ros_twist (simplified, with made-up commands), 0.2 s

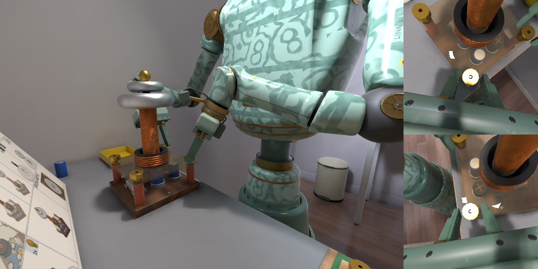R 342 -204 879, -6 47 -88, 99 13 0, 38. L 327 -51 880, 34 -33 -88, -70 -71 0, 39. Base. Camera 589 339 1046, -59 -77 -23, -79 61 -2

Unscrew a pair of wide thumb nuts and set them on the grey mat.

right_twist: {linear: {x: 0.000, y: 0.000, z: 0.000}, angular: {x: 0.00, y: 0.00, z: 0.07}}
right_gripper: {position: 0.040}
left_twist: {linear: {x: 0.000, y: 0.000, z: -0.002}, angular: {x: 0.00, y: -0.01, z: 0.07}}
left_gripper: {position: 0.044}
cmd_vel: {linear: {x: 0.000, y: 0.000}, angular: {z: 0.00}}
